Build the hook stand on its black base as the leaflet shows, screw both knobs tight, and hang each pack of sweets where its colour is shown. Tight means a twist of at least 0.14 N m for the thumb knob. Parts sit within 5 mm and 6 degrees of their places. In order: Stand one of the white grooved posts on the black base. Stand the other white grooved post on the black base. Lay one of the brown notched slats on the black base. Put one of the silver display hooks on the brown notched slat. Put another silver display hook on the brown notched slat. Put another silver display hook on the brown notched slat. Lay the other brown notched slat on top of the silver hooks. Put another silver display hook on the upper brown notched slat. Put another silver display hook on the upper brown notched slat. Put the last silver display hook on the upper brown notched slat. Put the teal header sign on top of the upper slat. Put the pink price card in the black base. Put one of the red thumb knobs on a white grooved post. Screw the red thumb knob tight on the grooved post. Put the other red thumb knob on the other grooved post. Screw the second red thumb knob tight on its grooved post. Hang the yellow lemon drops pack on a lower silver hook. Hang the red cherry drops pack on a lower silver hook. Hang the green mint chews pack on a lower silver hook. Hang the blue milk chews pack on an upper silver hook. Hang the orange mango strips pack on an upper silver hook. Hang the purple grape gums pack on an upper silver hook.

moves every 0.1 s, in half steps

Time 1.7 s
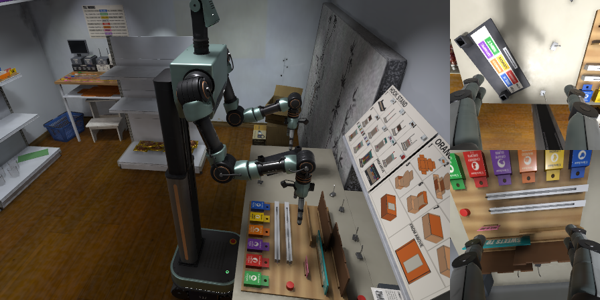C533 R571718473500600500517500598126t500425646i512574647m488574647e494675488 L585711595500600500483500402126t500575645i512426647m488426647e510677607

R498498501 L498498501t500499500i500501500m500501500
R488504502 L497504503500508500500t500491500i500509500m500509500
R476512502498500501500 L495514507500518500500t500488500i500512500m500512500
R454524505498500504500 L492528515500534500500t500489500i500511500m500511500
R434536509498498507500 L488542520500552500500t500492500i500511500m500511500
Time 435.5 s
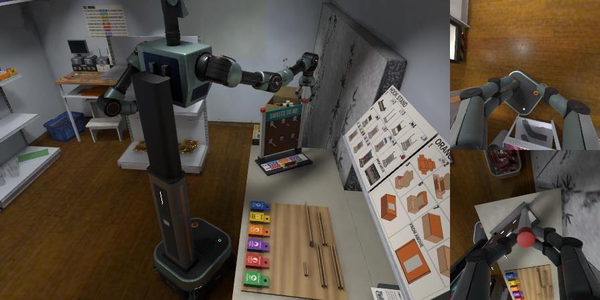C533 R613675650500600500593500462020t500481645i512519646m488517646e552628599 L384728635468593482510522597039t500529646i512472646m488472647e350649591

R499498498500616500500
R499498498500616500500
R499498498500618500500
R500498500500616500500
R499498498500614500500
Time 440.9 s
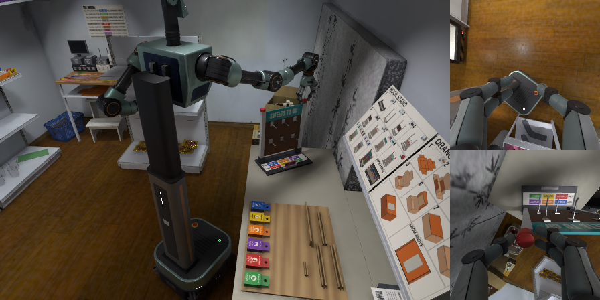C533 R613675649500600500409500458032t500475645i512524647m488524646e552627600 L384728635468593482510522597039t500529646i512472646m488472647e350649591

Rt500502500i500499500m500499500
Rt500505500i500495500m500496500
hold
Rt500505500i500495500m500496500
Rt500501500i500495500m500496500
Rt500503499i500498500m500498500
Rt500509497i500495498m500495498
Rt500514495i500492497m500492497
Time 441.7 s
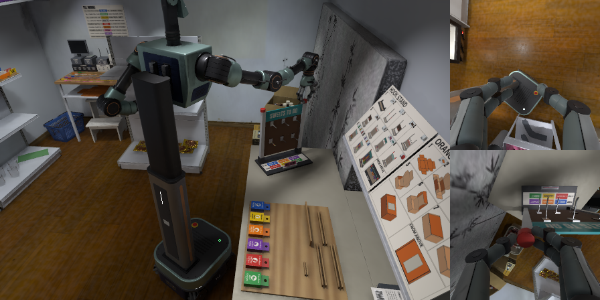C533 R613675650500600500409500458023t500479645i512518647m488520646e552627600 L384728635468593482510522597039t500529646i512472646m488472647e350649591

R497498497500502500500t500514495i500491497m500490497
R499496498502534499500t500514495i500490497m500489497
R497496500502578499500
R497496500500606500500
R496496498500612500500
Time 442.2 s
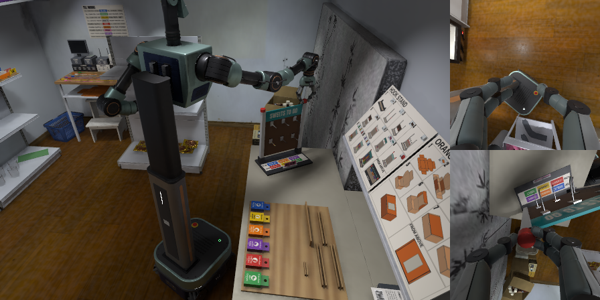C533 R614675650500600500400500503020t500481645i512517646m488519646e552627600 L384727635468593482510522597039t500529646i512472646m488472647e350649591

R497496497499614498500
R497496497499614498500
R496496498500614500500
R496496498502612499500
R497496497500616500500
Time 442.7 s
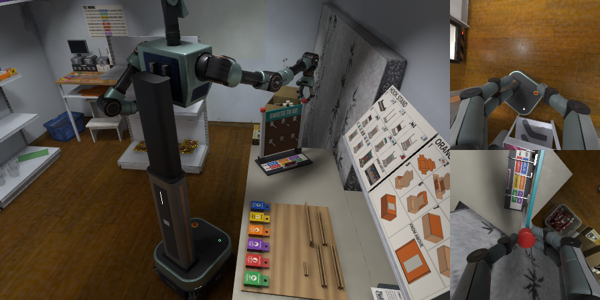C533 R613675649500600500451500587020t500481645i512517646m488519646e552628599 L384728635468593482510522597039t500529646i512472646m488472647e350649591

R497496497500616500500
R496496498500612500500
R496496498500612500500
R496496498500616500500
R496496498500616500500
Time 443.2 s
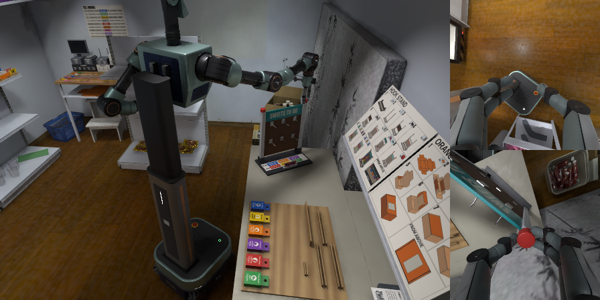C533 R613675649500600500551500586020t500481645i512517646m488519646e552627599 L384728635468593482510522597039t500529646i512472646m488472647e350649591

R496496498500614500500
R496496498500616500500
R497496500500616500500
R497496500500612500500
R497496500500614500500
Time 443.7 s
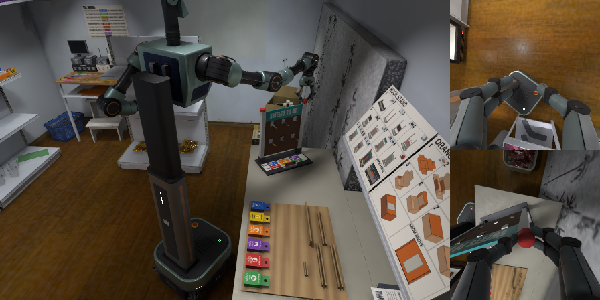C533 R613675650500600500600500499020t500481645i512517646m488519646e552627599 L384728635468593482510522597039t500529646i512472646m488472647e350649591

R497496500500614500500
R497496500500614500500
R497496500500614500500
R497496500500614500500
R499496498501614502500
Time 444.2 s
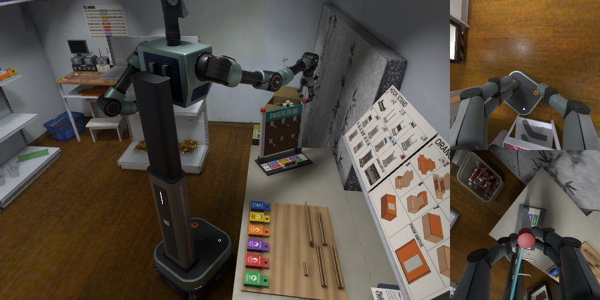C533 R613675650500600500550500413020t500481645i512517646m488519646e552627600 L384728635468593482510522597039t500529646i512472646m488472647e350649591

R499496498501612502500
R499496498500614500500
R499496498499614498500
R499496498502612499500
R499496498502580499500
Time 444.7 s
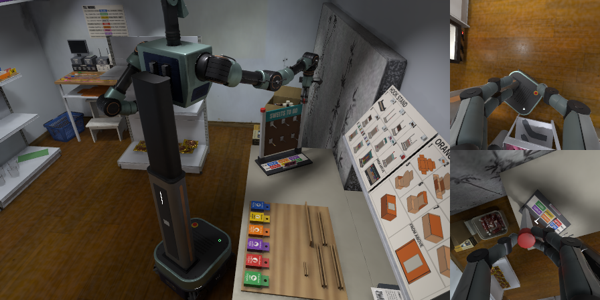C533 R613675650500600500451500413020t500481645i512517646m488519646e552627600 L384728635468593482510522597039t500529646i512472646m488472647e350649591

R497496497500536500500
R496496498500508500500
hold
Rt500512495i500492497m500490497
Rt500505498i500496499m500496499
Rt500499500i500501500m500501500
Rt500498500i500502500m500502500
Rt500498500i500503500m500503500
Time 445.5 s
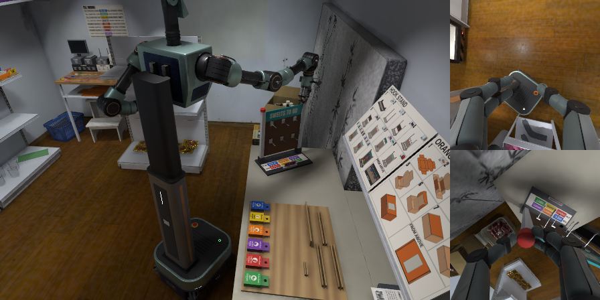C533 R613675650500600500438500422024t500479646i512519646m488521646e552627600 L384728635468593482510522597039t500529646i512472646m488472647e350649591

Rt500497500i500504500m500504500
Rt500497500
Ri500503500m500501500
Rt500498500
R497498497500468500500
R496496495500422500500i500501500
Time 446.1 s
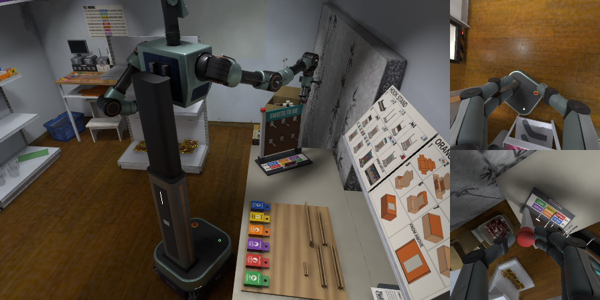C533 R613675650500600500451500413031t500475646i512523647m488524646e552627600 L384728635468593482510522597039t500529646i512472646m488472647e350649591

R495496497500394500500m500501500
R496496498500386500500
R496496498500388500500
R496496498502386499500
R496498498502388499500
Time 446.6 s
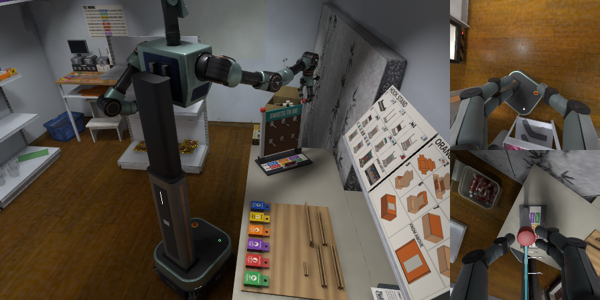C533 R613675650500600501550501413032t500475646i512524647m488525646e552628599 L384728635468593482510522597039t500529646i512472646m488472647e350649591

R497498497500388500500
R497498497500386500500
R497498497500388500500
R496498495500384500500
R497496497500386500500
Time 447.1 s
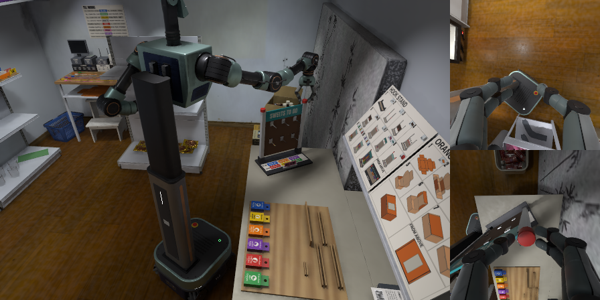C533 R612675649499600500600501500032t500475646i512524647m488525646e552628599 L384728635468593482510522597039t500529646i512472646m488472647e350649591

R497498497500388500500
R497498497500388500500
R497498497500386500500
R500498497500386500500
R500498497500386500500
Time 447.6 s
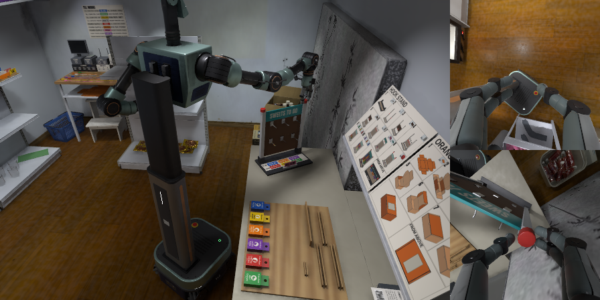C533 R613675649500600499551501586032t500475646i512524647m488525646e552627599 L384728635468593482510522597039t500529646i512472646m488472647e350649591

R499496498500386500500
R499496498500386500500
R499498498500386500500
R499498498500388500500
R499498498500386500500
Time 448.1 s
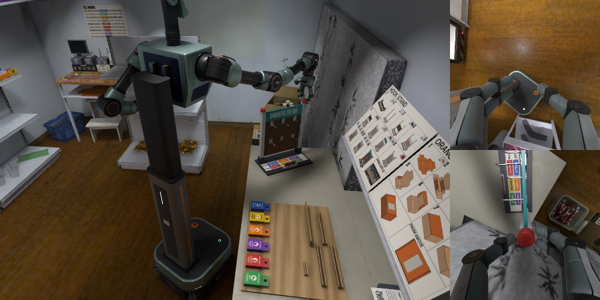C533 R613675649500600499452501588032t500475646i512524647m488525646e552627600 L384728635468593482510522597039t500529646i512472646m488472647e350649591

R499498498500386500500
R499498498500386500500
R499498498500386500500
R497498500500386500500
R497498500500386500500
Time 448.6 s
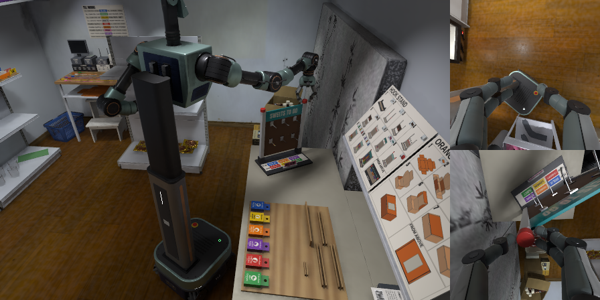C533 R613675649501600500400501504032t500475646i512524647m488525646e552628599 L384728635468593482510522597039t500529646i512472646m488472647e350649591

R497496500500388500500
R497496500500418500500
R499498498500464500500
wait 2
Rt500502500i500498500m500499500
R496496498t500505500i500495500m500495500
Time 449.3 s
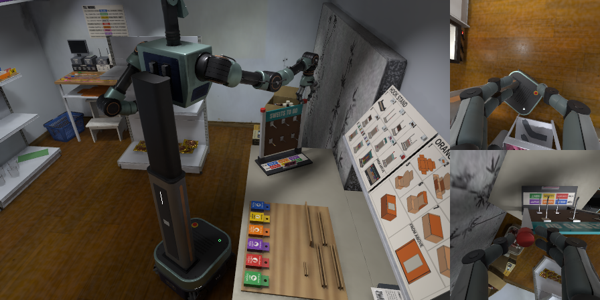C533 R613675650500600500409500458032t500475646i512524647m488525646e552627600 L384728635468593482510522597039t500529646i512472646m488472647e350649591

Rt500505500
Rt500505500i500495500m500495500
Rt500500499i500495500m500495500
Ri500499500m500498500
Rt500506498i500497499m500497499
Rt500513497i500494498m500495498
R499498498t500517494i500490496m500491496
